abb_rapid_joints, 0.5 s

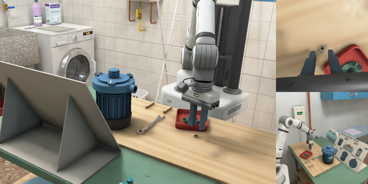R joints -37 27 103 0 50 -141, 474 318 61, 0 0 -100, -2 -100 0, 26. Torso joints 422. Base. Camera 1234 792 493, -67 -66 -35, -71 71 3
MoveAbsJ [-37.5,26.8,103.0,0.0,50.4,-141.3], vmax, fine, tool0;
g_MoveTo 25.6;
Set_torso [421.9];
Set_base [0.0,0.0,0.0];

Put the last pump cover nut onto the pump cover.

MoveAbsJ [-37.4,29.7,104.5,0.0,45.9,-141.2], vmax, fine, tool0;
Set_base [0.1,0.0,0.0];
